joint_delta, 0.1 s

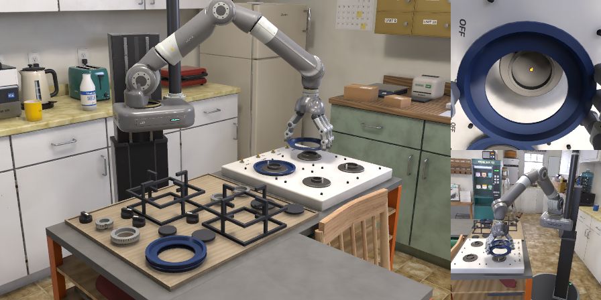R joints -71 45 -7 83 -11 63 10, 316 581 112, 0 -1 -100, 82 58 -1, 147, tips 0 -86 177, 30 79 179, 0 85 178, -30 80 178. Torso joints 810. Base. Camera 1930 -376 645, -89 34 -30, 36 93 0

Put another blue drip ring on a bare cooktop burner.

R495517499484506493518485t500524506i500492502m500480505r500489503
